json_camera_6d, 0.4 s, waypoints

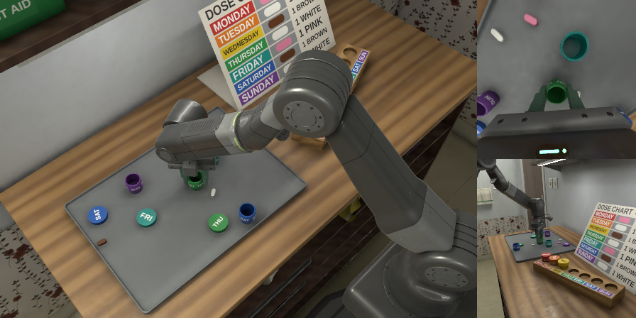R -107 50 1178, 1 59 81, 100 4 -5, 38. Base. Camera 1856, -2 -58 -81
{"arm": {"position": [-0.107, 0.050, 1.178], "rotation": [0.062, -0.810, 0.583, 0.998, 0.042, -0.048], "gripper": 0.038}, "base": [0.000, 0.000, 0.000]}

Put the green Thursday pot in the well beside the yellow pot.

{"arm": {"position": [-0.107, 0.043, 1.168], "rotation": [0.062, -0.810, 0.583, 0.998, 0.041, -0.048], "gripper": 0.028}, "base": [0.000, 0.000, 0.000]}
